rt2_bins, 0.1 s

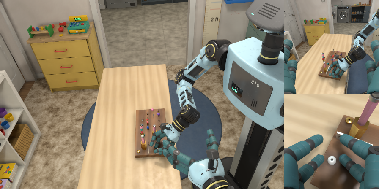R 468 -107 50, 77 0 -63, 0 -100 0, 24, tips 19 -20 131, 19 20 131, -19 20 131, -19 -20 131. L 483 156 407, -14 -99 -10, -99 15 -8, 112, tips 19 66 131, 19 -66 131, -19 -66 131, -19 66 131. Base. Camera 720 483 943, -26 -71 -66, -91 41 -9

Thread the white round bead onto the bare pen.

0 128 128 128 128 128 128 222 128 130 128 128 126 128 128 126 128 128 130 128 128 128 128 128 128 128 0 128 128 128 128 128 128 128 128 128 128 128 128 128 128 128
